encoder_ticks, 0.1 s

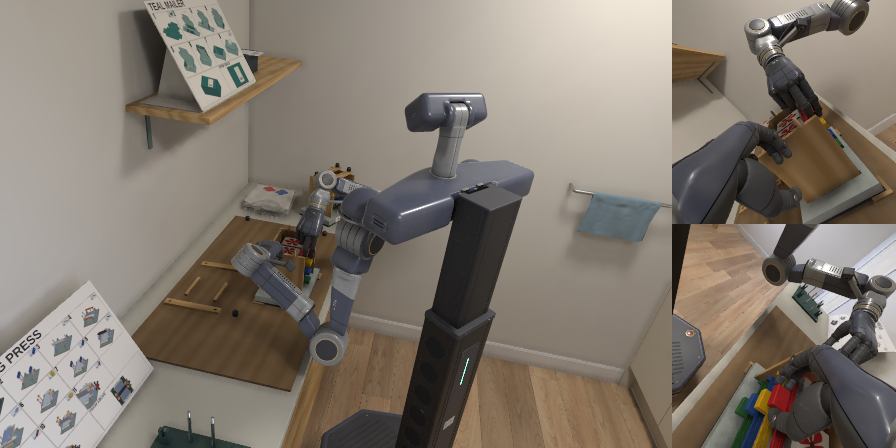R joints 1 60 -57 74 84 -90 -70, 407 107 177, 7 9 -99, -64 77 2, 29, tips 15 24 124, 24 68 125, 6 68 125, -10 43 56, -22 42 51. L joints 98 21 -60 112 81 -96 -58, 381 259 184, 27 -33 -91, -58 70 -42, 38, tips 16 -20 125, 24 -73 125, 6 -73 126, -10 -40 66, -21 -39 59. Torso joints 618. Base. Camera -642 948 1024, 65 -59 -48, -63 -77 9
2062,2725,1401,2888,3003,1027,1254,29,15,24,124,24,68,125,6,68,125,-10,43,56,-22,42,51,3166,2282,1362,3326,2973,959,1393,38,16,-20,125,24,-73,125,6,-73,126,-10,-40,66,-21,-39,59,618,0,0,2048

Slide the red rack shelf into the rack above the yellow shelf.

2062,2725,1401,2889,3003,1027,1254,36,15,20,124,24,72,125,6,72,125,-10,43,57,-22,42,51,3166,2281,1362,3326,2973,959,1393,38,15,-20,125,24,-73,125,6,-73,126,-10,-40,66,-21,-39,59,618,0,0,2048
